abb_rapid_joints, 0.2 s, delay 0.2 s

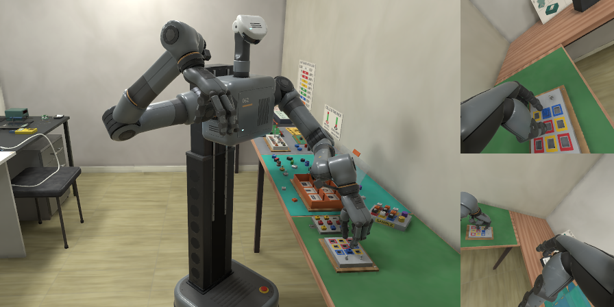R joints -30 76 76 127 98 -98 20, 354 -460 433, 0 0 -100, 100 0 0, 96, tips 17 -13 122, 29 106 123, 6 107 125, -18 107 121. L joints 51 7 -56 75 25 -72 43, 605 -122 58, -8 6 -99, -91 40 10, 12, tips 16 -28 124, 25 -69 127, 6 -44 74, -13 -41 66. Torso joints 680. Base. Camera 918 -1036 644, -62 71 -34, 74 67 2
T_ROB_R: MoveAbsJ [-30.1,76.3,76.1,127.4,97.9,-98.4,20.1], vmax, fine, tool0;
T_ROB_R: g_MoveTo 96.0;
T_ROB_R: Set_thumb [16.8,-12.7,121.9];
T_ROB_R: Set_index [29.1,106.0,123.5];
T_ROB_R: Set_middle [5.6,107.0,124.6];
T_ROB_R: Set_ring [-18.0,106.8,121.1];
T_ROB_L: MoveAbsJ [51.5,7.1,-56.3,74.8,24.7,-72.2,43.2], vmax, fine, tool0;
T_ROB_L: g_MoveTo 11.7;
T_ROB_L: Set_thumb [16.4,-28.4,123.8];
T_ROB_L: Set_index [25.5,-69.4,127.0];
T_ROB_L: Set_middle [5.6,-43.9,74.5];
T_ROB_L: Set_ring [-13.1,-40.5,66.4];
Set_torso [680.3];
Set_base [0.0,0.0,0.0];

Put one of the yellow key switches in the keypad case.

T_ROB_R: MoveAbsJ [-30.1,76.2,76.0,127.4,97.8,-98.3,20.1], vmax, fine, tool0;
T_ROB_L: MoveAbsJ [51.7,7.0,-56.2,74.7,24.9,-72.5,43.1], vmax, fine, tool0;
T_ROB_L: g_MoveTo 9.3;
T_ROB_L: Set_thumb [15.9,-28.1,123.7];
T_ROB_L: Set_index [25.0,-65.2,125.5];
T_ROB_L: Set_middle [5.6,-44.0,74.0];
T_ROB_L: Set_ring [-13.3,-40.4,65.8];
Set_base [0.1,0.0,0.0];
